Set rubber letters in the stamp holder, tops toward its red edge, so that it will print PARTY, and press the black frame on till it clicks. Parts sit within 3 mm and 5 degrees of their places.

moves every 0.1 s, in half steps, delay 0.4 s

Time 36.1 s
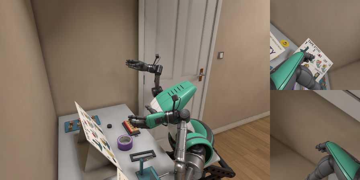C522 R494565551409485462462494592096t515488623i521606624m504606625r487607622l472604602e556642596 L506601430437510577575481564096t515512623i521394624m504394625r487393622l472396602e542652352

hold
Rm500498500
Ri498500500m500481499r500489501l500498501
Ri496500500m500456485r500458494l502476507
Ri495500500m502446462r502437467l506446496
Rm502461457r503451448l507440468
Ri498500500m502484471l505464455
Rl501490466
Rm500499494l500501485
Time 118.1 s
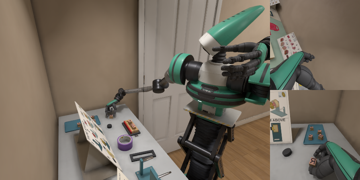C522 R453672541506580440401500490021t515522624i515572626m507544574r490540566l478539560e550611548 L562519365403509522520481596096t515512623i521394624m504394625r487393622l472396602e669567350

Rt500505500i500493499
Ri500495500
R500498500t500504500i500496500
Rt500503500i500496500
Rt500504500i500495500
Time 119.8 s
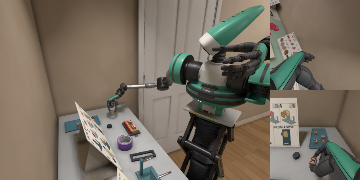C522 R462656532510581442401500483009t515529624i516563625m507544569r490540561l479540555e566608555 L562519365403509522520481596096t515512623i521394624m504394625r487393622l472396602e669567350

R578506428497482499500
R565510440497486499500m500501498r500501499
R545512457
R529512472500496500500t503516495r500501499l500501499
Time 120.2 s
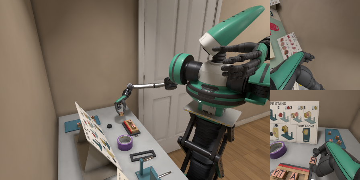C522 R481653515518581444404500470009t515529624i516563625m507544565r490541558l479540553e580608556 L562519365403509522520481596096t515512623i521394624m504394625r487393622l472396602e669567349

R515508487500496500500
hold
Rr499501499
R500500500
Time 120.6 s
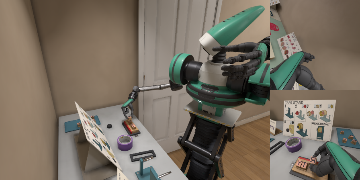C522 R494655504522580444407500463010t515529624i516563625m507545563r490541557l478541551e587609554 L562519365403509522520481596096t515512623i521394624m504394625r487393622l472396602e669567349

hold
R502502499500502500500
R503506501500504500500
R503510501500504500500
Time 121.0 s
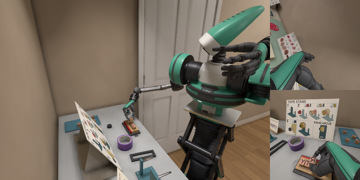C522 R495656503523580445408500462010t516529624i516563625m507545563r490543556l478542551e588609554 L562519365403509522520481596096t515512623i521394624m504394625r487393622l472396602e669567349

R501510502
R500510500
R500512500
R500512500
R500512500
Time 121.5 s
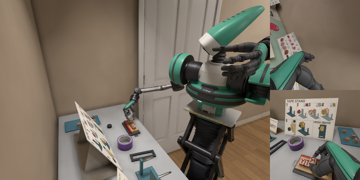C522 R495658503522580444407500464010t516529624i516563625m507545563r490543556l478542551e589609553 L562519365403509522520481596096t515512623i521394624m504394625r487393622l472396602e669567349

R500510500
R500510500
R500510500500502500500
R500512500
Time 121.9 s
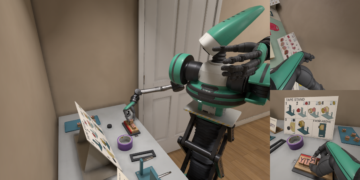C522 R495660503522580444407500464010t516529624i516563625m507545563r490543556l478542551e589610552 L562519365403509522520481596096t515512623i521394624m504394625r487393622l472396602e669567349

R500512500
R500512500
R500510500
R501510502
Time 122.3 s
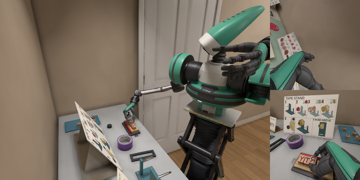C522 R495662503521580444407500464010t516529624i516563625m507545563r490543556l478542551e589611552 L562519365403509522520481596096t515512623i521394624m504394625r487393622l472396602e669567349

R501510502
R500510500
R500506500
R500500500
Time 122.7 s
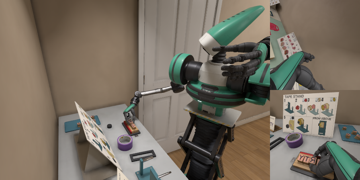C522 R495665503522580444407500464010t516529624i516563625m507545563r490543556l478542551e588612551 L562519365403509522520481596096t515512623i521394624m504394625r487393622l472396602e669567349

hold
hold
hold
hold
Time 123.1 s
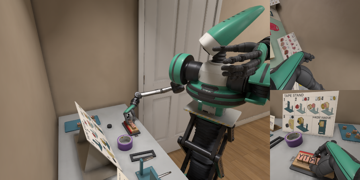C522 R496666503521580444407500464010t516529624i517563625m507545563r490543556l478542551e588612551 L562519365403509522520481596096t515512623i521394624m504394625r487393622l472396602e669567349

hold
Rt501514496i501486496
Rt500506498i500494498
Rt500499500i501500500
Ri501501500
R500500500t500499500i500502500
Rt500498500i500502500
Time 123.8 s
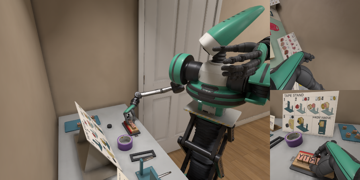C522 R495666503521580444407500464010t516529624i516563625m507545563r490543556l478542551e588612551 L562519365403509522520481596096t515512623i521394624m504394625r487393622l472396602e669567349

Rt500496500i500503500
Rt500495500i500505500m500499505r500500503l500499504
Rt499496500i499505500m500499506r500499503l500499503
Rm500500506r500498507l501498505
Rm500500506r500499503l501499502
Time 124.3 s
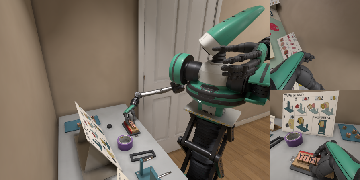C522 R496666503521580444407500464015t516526624i517566625m507545563r490543556l478542551e588612551 L562519365403509522520481596096t515512623i521394624m504394625r487393622l472396602e669567349

Ri499501500m500499505r500500502l500500502
Rr500500502l500500502
R500482500
R500458500m499500501r500500502l501500502
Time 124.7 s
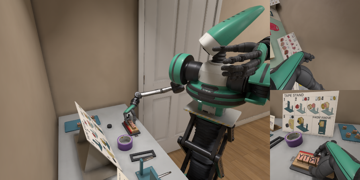C522 R496666503521580444407500464021t515522624i516571625m507544570r490541562l478540556e588612551 L562519365403509522520481596096t515512623i521394624m504394625r487393622l472396602e669567349

R482446510500510500500r500500502l501500502
R458448521500526500500r500500502
R444462528498540501500
R440478529498550501500
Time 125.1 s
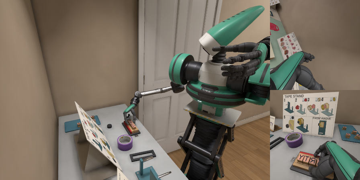C522 R495662503521580444406500465021t515522624i515572625m506543574r490541564l478540558e589611552 L562519365403509522520481596096t515512623i521394624m504394625r487393622l472396602e669567349

R442488528498556501500r500499501
R442492528498558501500
R442494528498558501500
R441496527500560500500
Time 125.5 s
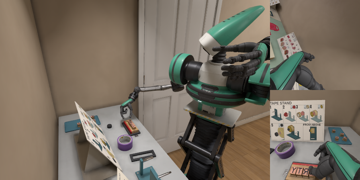C522 R484654509506580440400500490021t515522624i515572625m506543574r490541565l479539559e589610552 L562519365403509522520481596096t515512623i521394624m504394625r487393622l472396602e669567349

R441500525500560500500e482548447
R441502525500558500500e472544450
R441502525500558500500e462540453
R441504525500560500500e455536455
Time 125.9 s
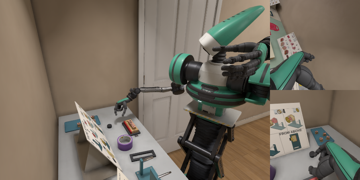C522 R471652515481579442405500532021t515522624i515572625m506543574r490540566l479539559e588617546 L562519365403509522520481596096t515512623i521394624m504394625r487393622l472396602e669567349

R441504525500560500500e446536446
R441506525500558500500e436538428
R440508523502558499500e428536416
R439508521502560499500e420526416
